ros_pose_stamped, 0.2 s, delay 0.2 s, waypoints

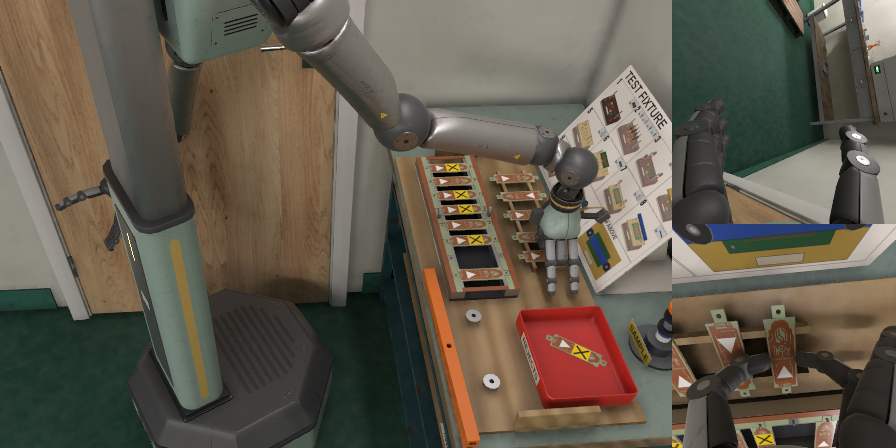R 540 -472 805, -2 -3 -100, -46 -89 4, 24, tips 0 -23 130, 23 102 129, 0 19 131, -23 102 129. L -218 254 655, -87 -17 -47, -50 39 77, 126, tips 0 76 145, 23 -74 147, 0 -74 147, -23 -74 147. Base. Camera -353 -1021 1845, 39 58 -71, 85 -53 3
right_pose: {position: {x: 0.5402, y: -0.4716, z: 0.8046}, orientation: {x: 0.971, y: -0.239, z: -0.006, w: 0.019}}
right_gripper: {position: 0.0240}
right_thumb: {thumb_x: 0.0000, thumb_y: -0.0227, thumb_z: 0.1296}
right_index: {index_x: 0.0230, index_y: 0.1024, index_z: 0.1294}
right_middle: {middle_x: 0.0000, middle_y: 0.0191, middle_z: 0.1313}
right_ring: {ring_x: -0.0230, ring_y: 0.1022, ring_z: 0.1295}
left_pose: {position: {x: -0.2178, y: 0.2538, z: 0.6550}, orientation: {x: 0.506, y: -0.692, z: -0.219, w: 0.467}}
left_gripper: {position: 0.1261}
left_thumb: {thumb_x: 0.0000, thumb_y: 0.0757, thumb_z: 0.1449}
left_index: {index_x: 0.0230, index_y: -0.0741, index_z: 0.1465}
left_middle: {middle_x: 0.0000, middle_y: -0.0741, middle_z: 0.1465}
left_ring: {ring_x: -0.0230, ring_y: -0.0741, ring_z: 0.1465}
base: {forward: 0.0000, left: 0.0000, turn_left: 0.000}

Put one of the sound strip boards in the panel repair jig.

right_pose: {position: {x: 0.5388, y: -0.4730, z: 0.8135}, orientation: {x: 0.970, y: -0.242, z: -0.006, w: 0.016}}
right_gripper: {position: 0.0083}
right_thumb: {thumb_x: 0.0000, thumb_y: -0.0210, thumb_z: 0.1278}
right_index: {index_x: 0.0230, index_y: 0.0948, index_z: 0.1359}
right_middle: {middle_x: 0.0000, middle_y: 0.0130, middle_z: 0.1283}
right_ring: {ring_x: -0.0230, ring_y: 0.0942, ring_z: 0.1361}
left_pose: {position: {x: -0.2179, y: 0.2538, z: 0.6550}, orientation: {x: 0.506, y: -0.692, z: -0.219, w: 0.467}}
base: {forward: -0.0001, left: 0.0001, turn_left: 0.000}
